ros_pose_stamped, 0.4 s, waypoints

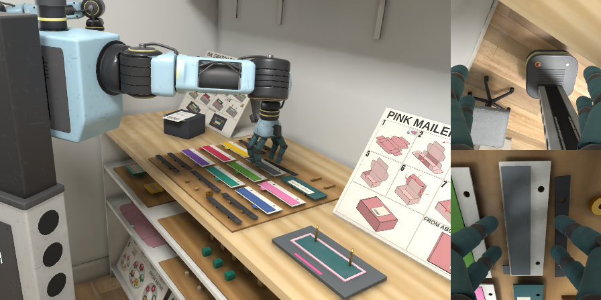R 493 -373 37, -1 0 -100, 86 -51 -1, 55, tips 19 -35 131, 19 36 131, -19 35 131, -19 -35 131. L 416 223 237, 0 0 -100, 0 -100 0, 112, tips 19 66 131, 19 -66 131, -19 -66 131, -19 66 131. Base. Camera -656 -808 538, 83 42 -36, 46 -89 4
right_pose: {position: {x: 0.4933, y: -0.3729, z: 0.0375}, orientation: {x: -0.868, y: -0.496, z: 0.004, w: 0.002}}
right_gripper: {position: 0.0550}
right_thumb: {thumb_x: 0.0186, thumb_y: -0.0353, thumb_z: 0.1309}
right_index: {index_x: 0.0186, index_y: 0.0359, index_z: 0.1309}
right_middle: {middle_x: -0.0186, middle_y: 0.0352, middle_z: 0.1309}
right_ring: {ring_x: -0.0186, ring_y: -0.0354, ring_z: 0.1309}
left_pose: {position: {x: 0.4157, y: 0.2227, z: 0.2369}, orientation: {x: -1.000, y: 0.000, z: 0.001, w: 0.000}}
left_gripper: {position: 0.1117}
left_thumb: {thumb_x: 0.0186, thumb_y: 0.0661, thumb_z: 0.1310}
left_index: {index_x: 0.0186, index_y: -0.0661, index_z: 0.1310}
left_middle: {middle_x: -0.0186, middle_y: -0.0661, middle_z: 0.1310}
left_ring: {ring_x: -0.0186, ring_y: 0.0661, ring_z: 0.1310}
base: {forward: 0.0000, left: 0.0000, turn_left: 0.000}

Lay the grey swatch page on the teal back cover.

right_pose: {position: {x: 0.4924, y: -0.3741, z: 0.0223}, orientation: {x: -0.868, y: -0.496, z: 0.003, w: 0.002}}
right_gripper: {position: 0.0552}
right_thumb: {thumb_x: 0.0186, thumb_y: -0.0351, thumb_z: 0.1309}
right_index: {index_x: 0.0186, index_y: 0.0354, index_z: 0.1310}
right_middle: {middle_x: -0.0186, middle_y: 0.0349, middle_z: 0.1309}
right_ring: {ring_x: -0.0186, ring_y: -0.0359, ring_z: 0.1309}
left_pose: {position: {x: 0.4155, y: 0.2225, z: 0.2370}, orientation: {x: -1.000, y: 0.000, z: 0.001, w: 0.000}}
base: {forward: 0.0000, left: 0.0002, turn_left: 0.000}
